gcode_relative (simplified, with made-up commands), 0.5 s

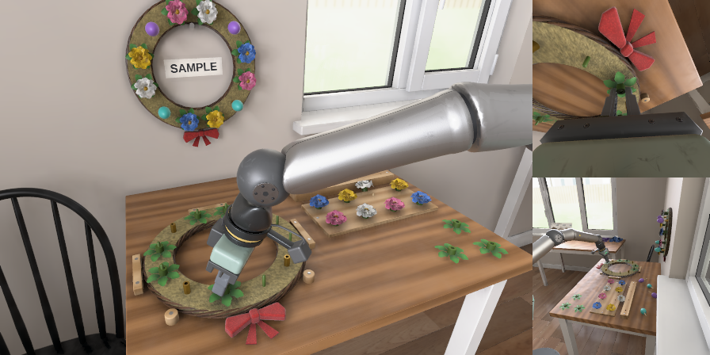R 741 316 51, 34 5 -94, -17 99 0, 14. Base. Camera 483 645 454, 42 -79 -45, -88 -47 0

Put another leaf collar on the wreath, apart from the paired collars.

G91 G1 X0.0 Y0.0 Z-10.2 A0.0 B0.0 C0.0 S0.0
